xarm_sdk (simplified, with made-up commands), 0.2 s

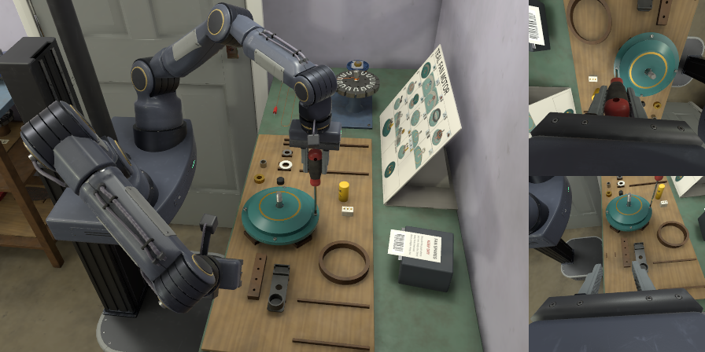R 389 -419 212, 1 71 -71, 100 -2 0, 50. L 544 -106 204, 0 1 -100, -100 6 0, 33. Base. Camera 605 -986 958, -15 74 -66, 99 15 -6
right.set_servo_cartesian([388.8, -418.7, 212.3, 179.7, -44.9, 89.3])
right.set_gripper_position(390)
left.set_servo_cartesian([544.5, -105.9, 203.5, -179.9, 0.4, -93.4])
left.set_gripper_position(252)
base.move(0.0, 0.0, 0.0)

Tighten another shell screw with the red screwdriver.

right.set_servo_cartesian([389.0, -418.7, 212.3, 179.8, -44.9, 89.3])
left.set_servo_cartesian([546.1, -104.7, 198.7, -180.1, -0.1, -124.9])
left.set_gripper_position(0)
base.move(0.0, -0.2, 0.0)
